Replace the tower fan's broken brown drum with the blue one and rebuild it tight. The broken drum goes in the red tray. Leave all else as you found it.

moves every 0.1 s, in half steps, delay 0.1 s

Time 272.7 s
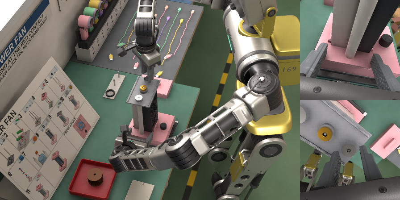C548 R486800552500600500447500585032e495750623 L478851527529541587595500468072e512783455

R504496563500528500500
R505512584500532500500
R508526594500532500500
R508538594500530500500
R508548590502530498500
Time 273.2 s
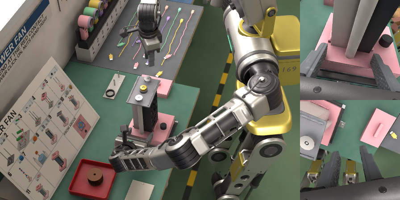C548 R488802572499600499472501596032e502751640 L478851528529541587595500468072e512783455

R506560580502532498500
R506572568500534500500
R504582555500534500500
R503590545500534500500
R501594533500534500500e520532515
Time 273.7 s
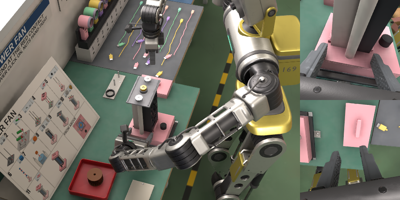C548 R490821591500600500503500600032e515760657 L478851528529541587595500468072e512783455

R501598522500532500500e513530510
R500592514500528500500
R501582506500524500500
R500564502500516500500
R498546500
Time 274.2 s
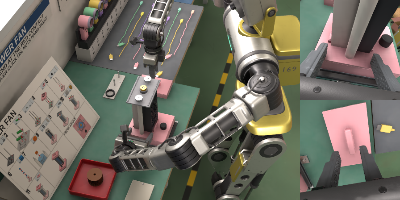C548 R490845595500600500529500596032e519769659 L478851528529541587595500468072e512783455

R498526500500502500500
R500510500
hold
hold
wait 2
R498518500
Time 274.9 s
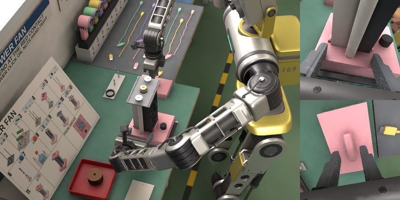C548 R490850595500600499531500595032e518772658 L478851527529541587595500468072e512783455

R498534500
R498536500
R500528500
R500516502
R500506500
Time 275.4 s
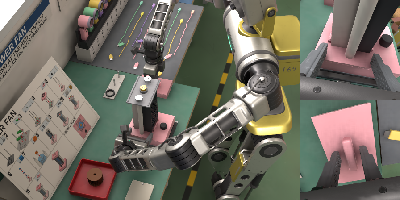C548 R490857596500600500531500595032e518775657 L478851527529541587595500468072e512783455

hold
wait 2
R498500500502500500467
hold
R500502500500500500500
R500502500
